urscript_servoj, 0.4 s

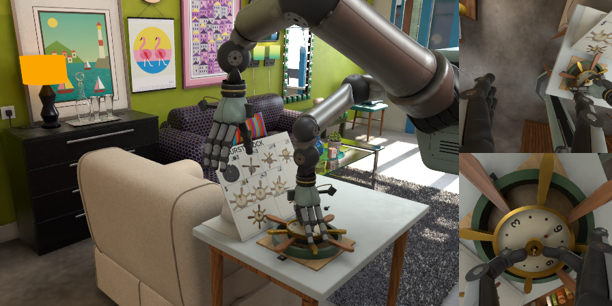R joints 82 -2 -109 86 -72 -4 34, 429 68 55, -4 -1 -100, -80 60 3, 21, tips 0 -21 128, 23 94 137, 0 17 131, -23 92 138. L joints 147 51 -142 110 -76 29 -128, 478 365 351, 0 0 -100, 9 -100 0, 126, tips 0 76 145, 23 -74 147, 0 -74 147, -23 -74 147. Torso joints 801. Base. Camera -108 1090 640, 61 -74 -29, -77 -64 1
servoj([1.4361, -0.0304, -1.8939, 1.4956, -1.2526, -0.0706, 0.6008]) # right
rq_move(213) # right
set_thumb([0.000, -0.021, 0.128]) # right
set_index([0.023, 0.094, 0.137]) # right
set_middle([0.000, 0.017, 0.131]) # right
set_ring([-0.023, 0.092, 0.138]) # right
servoj([2.5640, 0.8951, -2.4793, 1.9248, -1.3337, 0.4986, -2.2302]) # left
rq_move(0) # left
set_thumb([0.000, 0.076, 0.145]) # left
set_index([0.023, -0.074, 0.147]) # left
set_middle([0.000, -0.074, 0.147]) # left
set_ring([-0.023, -0.074, 0.147]) # left
set_torso([0.801])
set_base([0.000, 0.000, 0.0000])

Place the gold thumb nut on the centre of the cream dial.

servoj([1.3806, 0.0220, -1.8180, 1.5145, -1.2844, -0.1403, 1.5010]) # right
rq_move(224) # right
set_thumb([0.000, -0.020, 0.128]) # right
set_index([0.023, 0.096, 0.134]) # right
set_middle([0.000, 0.012, 0.129]) # right
set_ring([-0.023, 0.094, 0.136]) # right
servoj([2.5650, 0.8971, -2.4795, 1.9281, -1.3337, 0.4969, -2.2285]) # left
set_base([0.000, 0.000, -0.0005])
